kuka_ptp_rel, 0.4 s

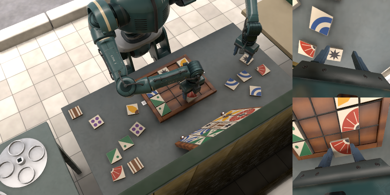R joints 66 9 -77 88 66 -98 73, 429 26 58, 0 1 -100, -3 100 1, 55. L joints 92 79 -112 110 -97 72 -45, 381 398 48, 0 1 -100, -97 -23 -1, 70. Torso joints 421. Base. Camera 926 -475 1220, -44 23 -87, 51 86 -3

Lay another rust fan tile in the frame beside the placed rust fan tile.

R: PTP_REL {A1 -0.18, A2 -4.87, A3 -1.68, A4 -2.99, A5 -0.97, A6 0.93, A7 3.63}
R: GRIP(45.2)
L: PTP_REL {A1 -1.71, A2 0.29, A3 -0.10, A4 -6.65, A5 1.75, A6 -2.38, A7 -5.47}
